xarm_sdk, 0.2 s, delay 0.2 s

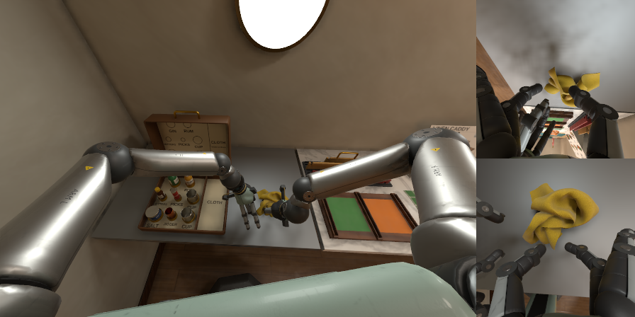R 411 -221 77, 41 -1 -91, -8 -100 -2, 30, tips 0 -25 145, 23 98 133, 0 23 146, -23 100 131. L 448 -126 82, -8 -41 -91, 99 -17 -1, 43, tips 0 31 145, 23 -102 129, 0 -29 147, -23 -102 129. Base. Head -8 48. Camera 133 -13 766, 66 -9 -75, -14 -99 0
right.set_servo_cartesian([411.1, -221.4, 77.0, -178.6, -24.3, -5.0])
right.set_gripper_position(202)
right.move_thumb(0.0, -25.0, 144.6)
right.move_index(23.0, 97.7, 133.5)
right.move_middle(0.0, 22.6, 146.2)
right.move_ring(-23.0, 100.3, 131.3)
left.set_servo_cartesian([448.2, -126.3, 81.7, -179.7, 24.8, 80.3])
left.set_gripper_position(287)
left.move_thumb(0.0, 30.9, 145.2)
left.move_index(23.0, -102.5, 129.3)
left.move_middle(0.0, -29.3, 146.8)
left.move_ring(-23.0, -102.4, 129.0)
base.move(0.0, 0.0, 0.0)
head.move(-7.8, 48.0)

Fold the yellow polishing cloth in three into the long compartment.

right.set_servo_cartesian([411.5, -221.0, 77.1, -178.4, -24.3, -5.2])
right.set_gripper_position(204)
right.move_thumb(0.0, -24.8, 144.6)
right.move_index(23.0, 102.1, 129.3)
right.move_middle(0.0, 23.1, 146.3)
right.move_ring(-23.0, 102.7, 128.9)
left.set_servo_cartesian([447.5, -138.4, 72.7, -180.3, 25.9, 79.7])
left.set_gripper_position(288)
left.move_thumb(0.0, 31.8, 145.1)
left.move_index(23.0, -102.1, 129.7)
left.move_middle(0.0, -29.4, 146.7)
left.move_ring(-23.0, -102.7, 129.2)
base.move(0.1, 0.0, 0.0)
